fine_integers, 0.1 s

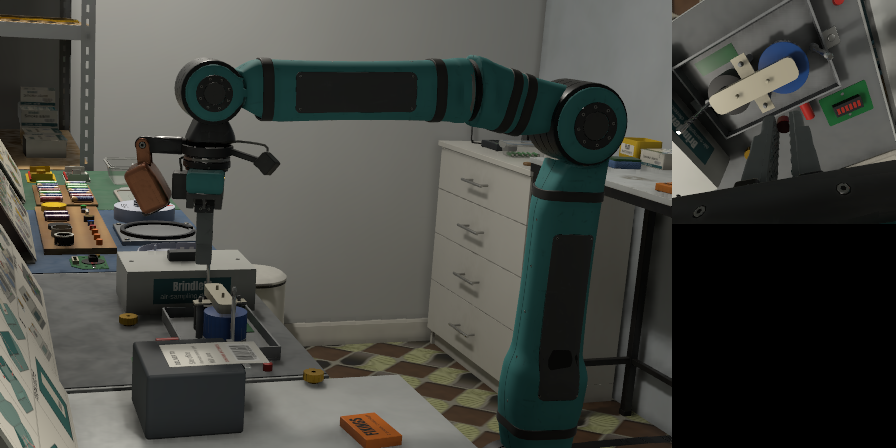R 576 34 132, 0 0 -100, 13 99 0, 11. Base. Camera 708 1407 465, -22 -95 -20, -98 21 6
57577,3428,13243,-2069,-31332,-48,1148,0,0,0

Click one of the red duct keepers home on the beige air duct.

57625,1094,10148,1521,-31391,-40,0,-3,5,0
